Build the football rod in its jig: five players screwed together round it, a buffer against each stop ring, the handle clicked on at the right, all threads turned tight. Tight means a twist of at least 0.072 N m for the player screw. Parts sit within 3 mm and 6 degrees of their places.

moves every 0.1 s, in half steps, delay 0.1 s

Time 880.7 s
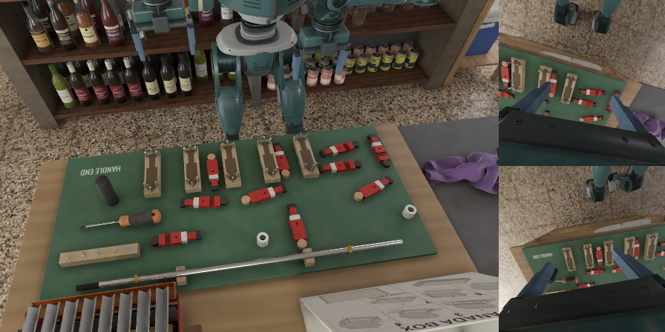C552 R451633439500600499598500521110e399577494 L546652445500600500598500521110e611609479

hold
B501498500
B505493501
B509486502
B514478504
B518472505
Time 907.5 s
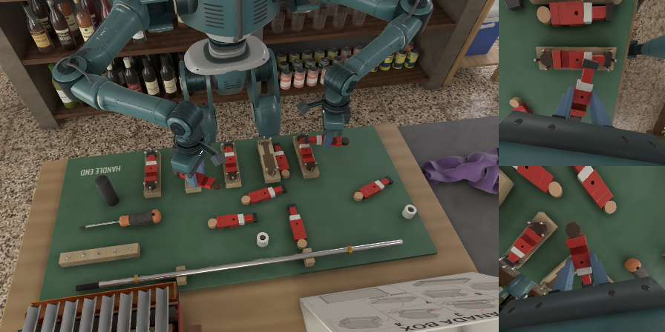C552 R466691386500600499463499407029e399636420 L556693423501600500507500600029e608627476

R482498554500584502500 L414500482500582500500
R481500556500582502500 L414500482500582500500
R482502554500580500500 L414500482500580500500
R483502548502576500500 L414500482500580500500
R487512536502558500500 L416500482500580500500
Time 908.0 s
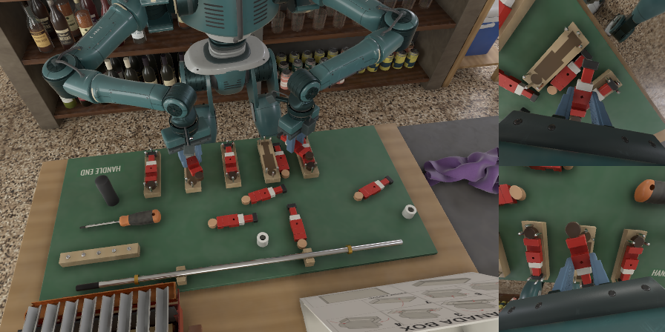C552 R461691402499600499407499463029e391638425 L531693418501600500577500564029e594628460

R492520523500536500500 L424500484500574500500
R496516511500518500500 L439500487500558500500
L457498492500542500500
L478498496500522500500
hold
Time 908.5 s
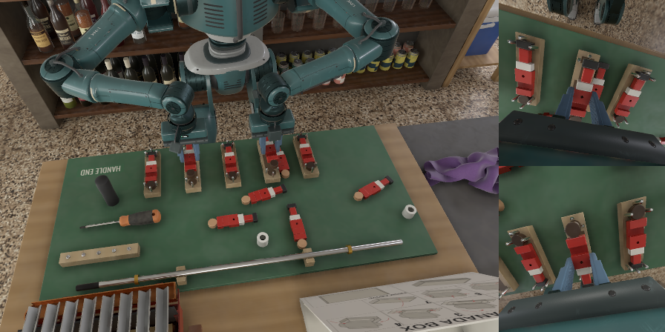C552 R459694406499600500401499486029e388640428 L515693414501600500599499516029e580629450

hold
hold
R500500500
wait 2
R500510500 L500510500
R500518500498500500500 L500520500500500502500
R500524500 L500526500
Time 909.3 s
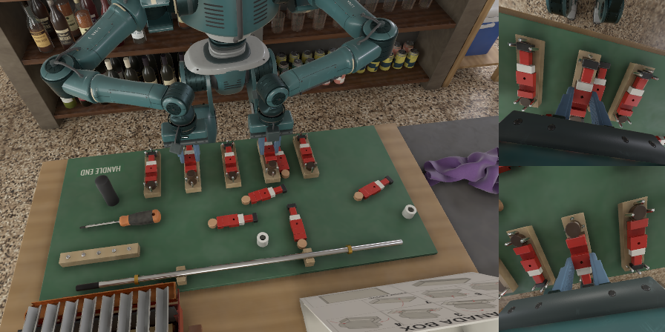C552 R459695406499600500401499486029e388640428 L515695414501600500599499515029e580629450

R500524500 L502524500
R500524500 L500522500
R500522500 L500520500
L500512500
R500504500500502498510 L500504500500500500510
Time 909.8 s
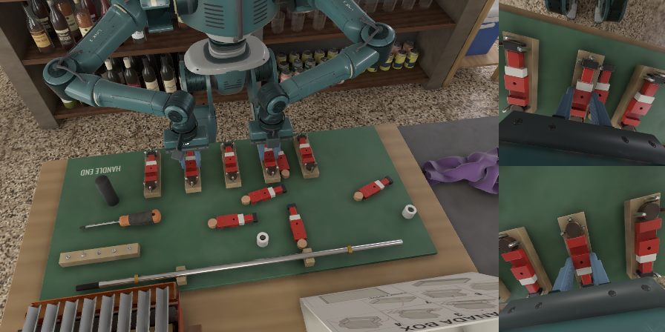C552 R459701406499600499401499486029e388643429 L515701414500600500599500515029e579632450

R500500500500502498509 L500502500500500500509
R500500500500500500500
R500500500
R500498500 L500498500
R500480500 L500488500
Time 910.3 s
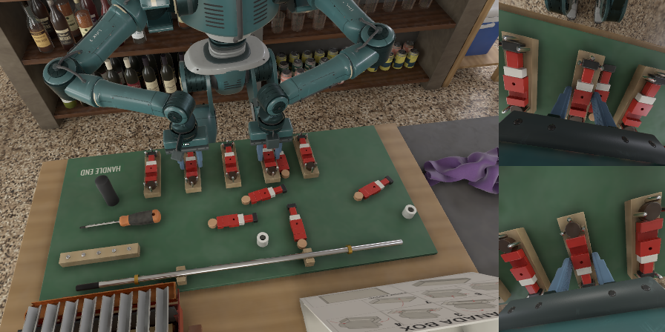C552 R459701406500600499401500486038e388643429 L515701414500600500599500515038e579633450

R498456500 L500472500
R491430494500504500500 L500456500
R476416487500510500510 L500444500
R446430472500520500500 L500450500
R418454458500532500500 L500462500e500472498
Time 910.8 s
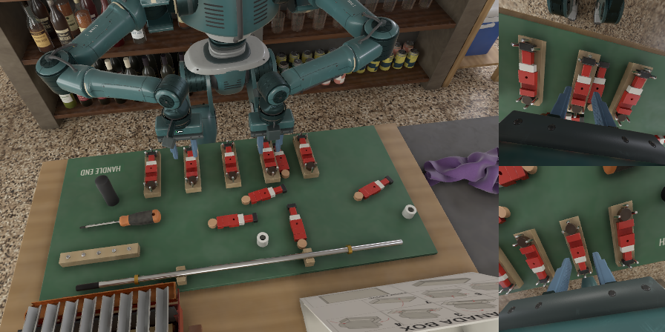C552 R457688405500600499401500489040e386638429 L515693414500600500599500515038e580628450

R400478449502540500500e447474541 L500482500
R393488443502542500500e449472543
R389492442500542500500e458476541 L500500500
R392494445500542500500
R394492445500542500500
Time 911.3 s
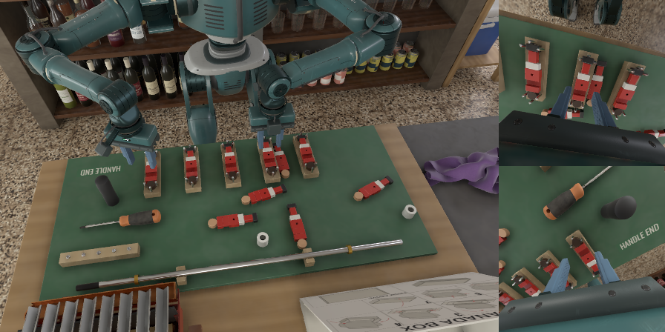C552 R429681391500600500404500526048e374631439 L515688414500600500599500515038e580625450

R400494449500540502500
R420496458500532502500
R446498472500520502500
R472498487500510500500 L500500500
hold
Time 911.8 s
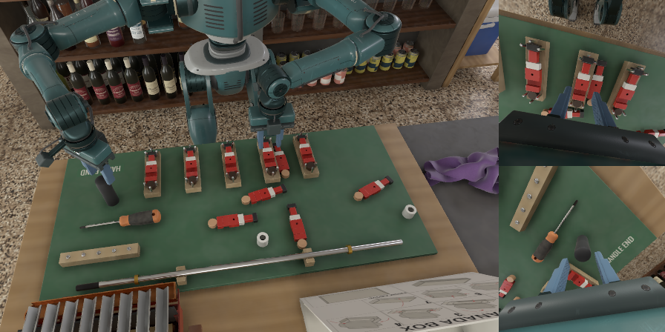C552 R408680380500600500415500552048e369630444 L515688414500600500599500515038e580625450

R500500500
hold
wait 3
R502500500
hold
hold
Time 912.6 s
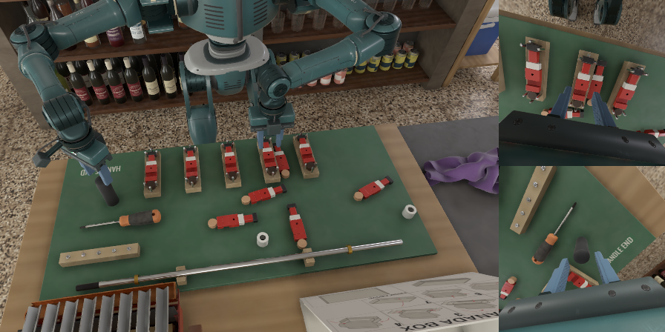C552 R408680380500600500415500552048e369630444 L515688414500600500599500515038e580625450

hold
R502514500500500502500
R504528501
R504536503
R502536500
R500536500
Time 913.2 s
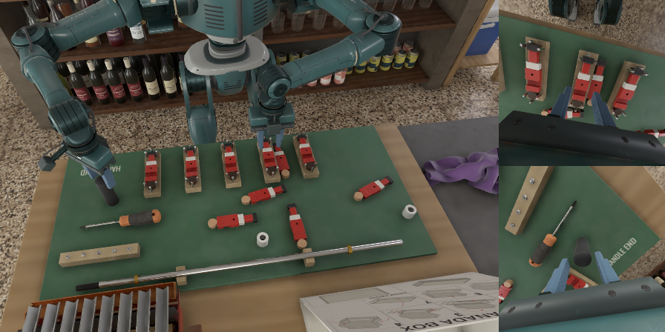C552 R409684380499600500415499552048e369631444 L515688414500600500599500515038e580625450

R500532500
R500520500
hold
hold
R500498500500500500460
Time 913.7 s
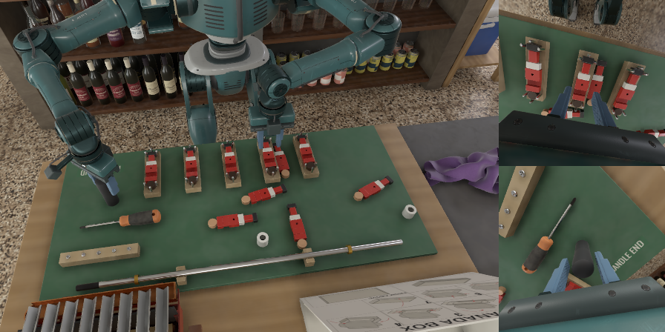C552 R409691380499600500415499552048e370632444 L515688414500600500599500515038e580625450

R500498500500500500460
R500500500500500500460
R500500500500500500464
hold
hold
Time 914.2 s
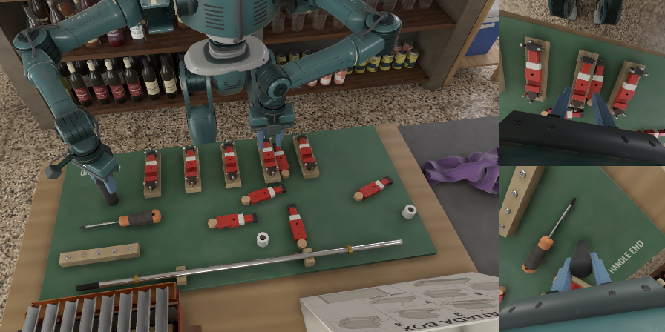C552 R409690380499600500415499552032e370632444 L515688414500600500599500515038e580625450

R500498500
R500484500
R496468499500502500500
R483466493500506500500
R465476483500514500500
R441492468500522500500
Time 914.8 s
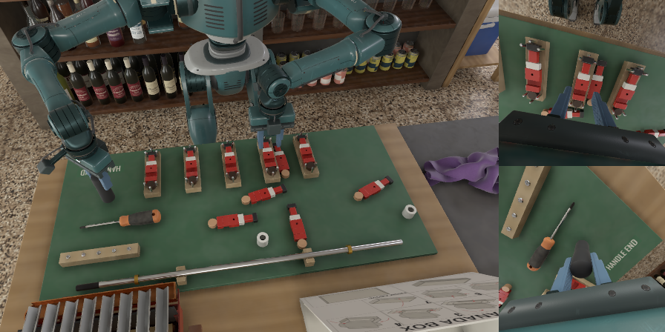C552 R406685379499600500416499555032e369631444 L515688414500600500599500515038e580625450

R420504460500530500500
R410510457500532500500
R412510457498532500500
R433508465498526502500
R455506477500518502500
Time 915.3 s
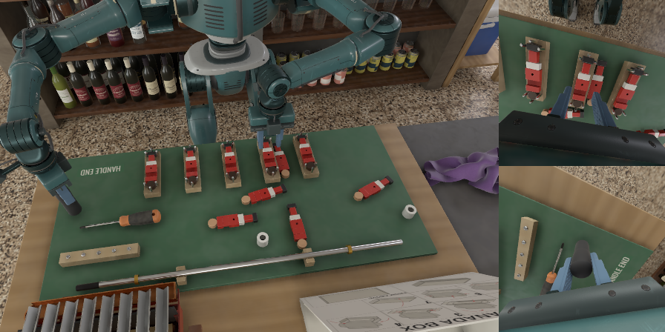C552 R386686370500600500434500575032e370631443 L515688414500600500599500515038e580625450

R478502488
hold
hold
hold
hold
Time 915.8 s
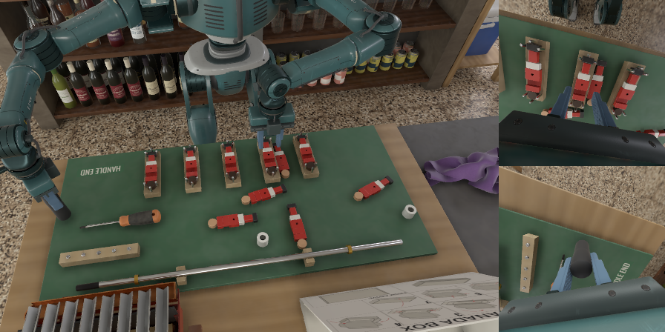C552 R382687367500600500438499578032e371632441 L515688414500600500599500515038e580625450

R500508500500502500500 L514502480495486503488
R500514500 L532504457491472506500
R500518500 L556508429483454513500
R500514500498500500500 L572510408479440516500
R500510500 L583512396476430518500
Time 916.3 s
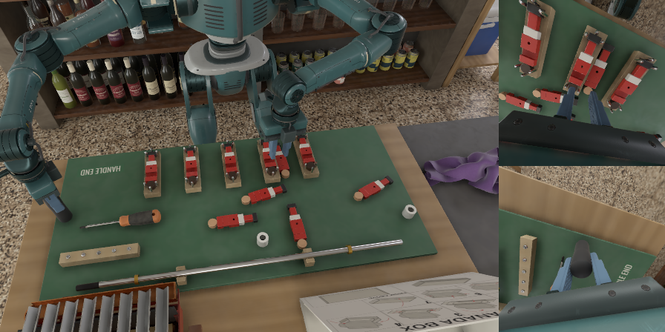C552 R382690367500600500438500579032e372632441 L523689404495599491592508538026e584626452

R500504500500500500514 L586510390474428518500
L588510390472428519500
L590510389472426519500
L590510391474426519500
L590508391474428518500
